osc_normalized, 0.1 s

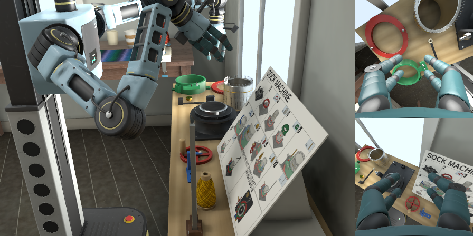R 498 -184 1087, 63 34 -70, 46 -89 -2, 55, tips 19 -35 131, 19 36 131, -19 36 131, -19 -36 131. L 545 307 938, -2 -3 -100, -45 -89 4, 42, tips 19 27 132, 19 -30 132, -19 -30 132, -19 30 132. Base. Camera 405 -1120 1321, -2 91 -42, 100 0 -4

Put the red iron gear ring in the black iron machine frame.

[0.022, -0.032, -0.003, -0.031, 0.095, -0.110, 0.10, 0.000, -0.021, 0.006, 0.000, 0.022, 0.006, 0.000, 0.022, 0.006, 0.000, -0.022, 0.006, 0.025, 0.052, -0.017, 0.000, 0.000, 0.000, 0.39, 0.000, -0.016, -0.003, 0.000, 0.000, 0.000, 0.000, 0.000, 0.000, 0.000, 0.000, 0.000, 0.000, 0.000, 0.000]
